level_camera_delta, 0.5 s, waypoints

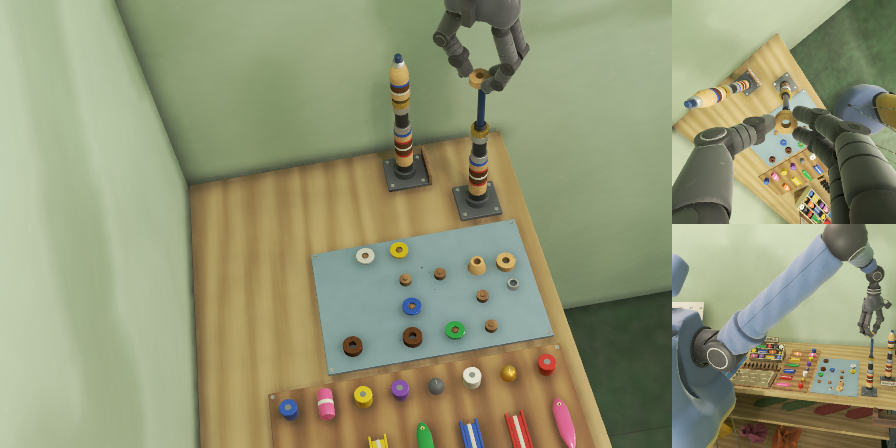R 121 892 936, -1 100 0, 85 0 -53, 21, tips 0 -22 176, 15 20 177, -15 22 178. Base. Camera 1220, -9 80 60, 99 11 0

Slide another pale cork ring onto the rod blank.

R505502508501504499485t500513496i500489497m500489496 B500500500
